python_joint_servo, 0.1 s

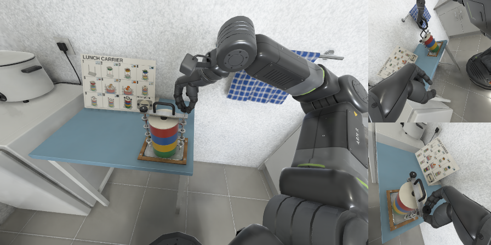R joints 133 68 -91 125 90 -83 50, 423 -240 1044, 0 0 -100, 99 17 0, 19, tips 15 29 124, 23 63 126, 6 62 126, -10 42 56, -22 42 51. L joints 135 74 -91 94 132 -96 -41, 393 337 1102, 0 -1 -100, -25 97 -1, 5, tips 15 -32 124, 15 -62 126, 6 -43 74, -10 -40 66, -22 -39 59. Torso joints 192. Base. Head -31 35. Camera 143 -46 1282, 61 -43 -67, -52 -85 8
right.servo_j([2.315, 1.179, -1.589, 2.187, 1.578, -1.446, 0.874])
right.gripper.move(0.019)
right.move_thumb(0.015, 0.029, 0.124)
right.move_index(0.023, 0.063, 0.126)
right.move_middle(0.006, 0.062, 0.126)
right.move_ring(-0.010, 0.042, 0.056)
right.move_little(-0.022, 0.042, 0.051)
left.servo_j([2.348, 1.283, -1.582, 1.646, 2.311, -1.675, -0.708])
left.gripper.move(0.005)
left.move_thumb(0.015, -0.032, 0.124)
left.move_index(0.015, -0.062, 0.126)
left.move_middle(0.006, -0.043, 0.074)
left.move_ring(-0.010, -0.040, 0.066)
left.move_little(-0.022, -0.039, 0.059)
torso.move(0.192)
base.move(0.000, 0.000, 0.000)
head.move(-0.548, 0.604)

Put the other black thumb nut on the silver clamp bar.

right.servo_j([2.312, 1.178, -1.590, 2.187, 1.574, -1.443, 0.876])
right.gripper.move(0.004)
right.move_thumb(0.016, 0.045, 0.119)
right.move_index(0.022, 0.054, 0.123)
right.move_middle(0.006, 0.054, 0.122)
right.move_ring(-0.011, 0.042, 0.056)
right.move_little(-0.021, 0.041, 0.051)
left.gripper.move(0.006)
left.move_middle(0.006, -0.044, 0.074)
left.move_ring(-0.010, -0.040, 0.067)
left.move_little(-0.021, -0.039, 0.060)
